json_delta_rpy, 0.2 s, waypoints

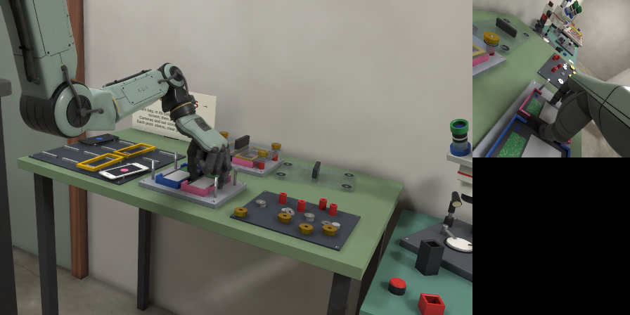R 494 -176 28, -1 0 -100, -16 -99 0, 34, tips 19 20 148, 19 92 150, 8 53 76, -14 52 67. Camera -491 -542 431, 91 27 -31, 31 -95 8

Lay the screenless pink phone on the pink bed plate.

{"arm": {"position": {"x": -0.2, "y": 0.3, "z": -0.3}, "grip": 0.30, "thumb": {"thumb_x": 0.0, "thumb_y": -1.0, "thumb_z": 0.0}, "index": {"index_x": 0.0, "index_y": 0.8, "index_z": 0.0}, "middle": {"middle_x": 0.0, "middle_y": 0.0, "middle_z": -0.1}, "ring": {"ring_x": 0.0, "ring_y": 0.0, "ring_z": -0.1}}}
